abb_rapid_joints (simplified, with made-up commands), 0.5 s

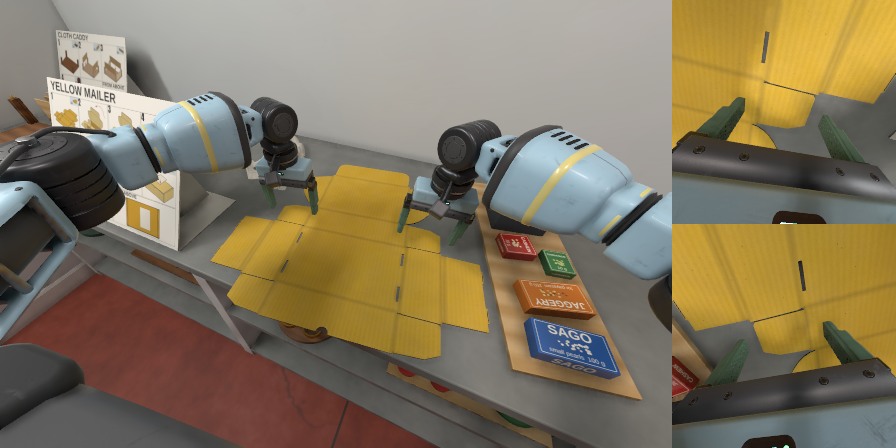R joints 120 11 -89 58 90 -85 48, 641 -63 815, 0 7 -100, 1 100 7, 100. L joints 121 33 -91 67 92 -85 34, 646 252 814, 0 -6 -100, 0 100 -6, 100. Torso joints 318. Base. Camera 220 22 1221, 68 19 -71, 27 -96 0
T_ROB_R: MoveAbsJ [119.6,10.6,-89.0,57.9,89.9,-85.5,47.7], v10, fine, tool0;
T_ROB_R: g_MoveTo 100.4;
T_ROB_L: MoveAbsJ [120.7,33.2,-91.4,66.8,92.1,-84.7,33.5], v10, fine, tool0;
T_ROB_L: g_MoveTo 100.1;
Set_torso [317.9];
Set_base [0.0,0.0,0.0];

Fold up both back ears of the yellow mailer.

T_ROB_R: MoveAbsJ [117.4,8.7,-89.3,55.5,88.5,-83.8,47.2], v50, fine, tool0;
T_ROB_L: MoveAbsJ [118.4,31.7,-91.4,65.8,90.8,-82.8,34.6], v50, fine, tool0;
